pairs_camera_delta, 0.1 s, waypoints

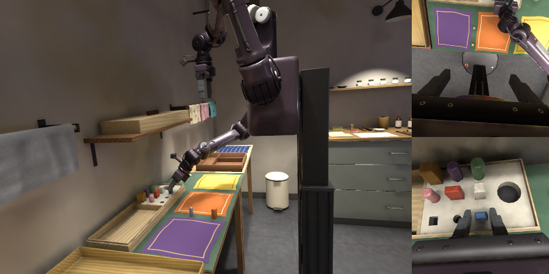R -183 262 1225, -57 77 29, 26 -17 95, 33. L 1 -174 980, 8 98 16, 27 -18 95, 110. Base. Camera 519, -7 -98 -17

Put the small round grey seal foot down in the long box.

R: position x=+8 y=-17 z=-17 rotation rx=+0.7 ry=+0.5 rz=-0.2 | L: position x=+0 y=+0 z=+0 rotation rx=+0.0 ry=+0.0 rz=+0.1 | base forward=+0 left=+0 turn_left=+0.0
